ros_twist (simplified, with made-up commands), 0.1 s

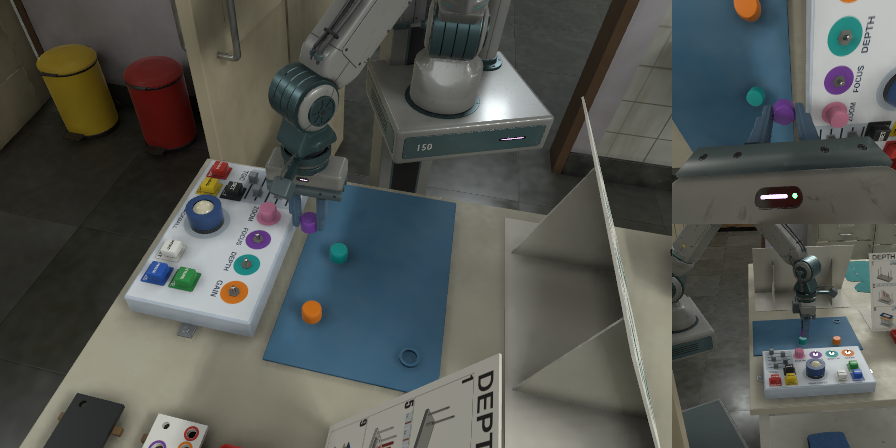R 422 -345 78, 0 0 -100, -38 -92 0, 29. Camera 959 -401 645, -67 12 -73, 17 99 1

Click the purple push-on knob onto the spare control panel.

twist: {linear: {x: -0.022, y: -0.208, z: 0.011}, angular: {x: 0.00, y: 0.00, z: 0.00}}
gripper: {position: 0.001}
